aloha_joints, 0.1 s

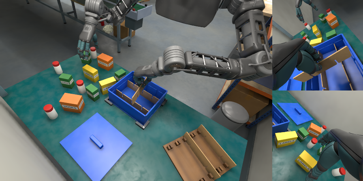R joints -9 38 12 132 40 -83 10, 438 -340 181, 0 0 -100, 99 15 0, 96, tips 15 -12 123, 21 106 124, 4 106 125, -13 107 122. L joints 55 31 -66 99 79 -65 -30, 481 -1 152, 1 0 -100, -6 100 0, 0, tips 15 -41 124, 25 -53 125, 7 -54 125, -10 -42 56. Torso joints 398. Base. Camera 922 167 630, -61 -27 -74, -48 87 8
[0.960, 0.544, -1.155, 1.726, 1.373, -1.128, -0.523, 0.00, 0.015, -0.041, 0.124, 0.025, -0.053, 0.125, 0.007, -0.054, 0.125, -0.010, -0.042, 0.056, -0.154, 0.667, 0.208, 2.296, 0.696, -1.450, 0.170, 1.00, 0.015, -0.012, 0.123, 0.021, 0.106, 0.124, 0.004, 0.106, 0.125, -0.013, 0.107, 0.122, 0.398, 0.000, 0.000, 0.000]

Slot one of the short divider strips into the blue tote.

[0.961, 0.510, -1.162, 1.721, 1.375, -1.143, -0.543, 0.00, 0.017, -0.062, 0.115, 0.021, -0.042, 0.120, 0.005, -0.043, 0.120, -0.010, -0.043, 0.056, -0.154, 0.667, 0.208, 2.296, 0.697, -1.450, 0.170, 1.00, 0.015, -0.012, 0.123, 0.021, 0.106, 0.124, 0.004, 0.106, 0.125, -0.013, 0.107, 0.122, 0.398, 0.000, 0.000, 0.000]
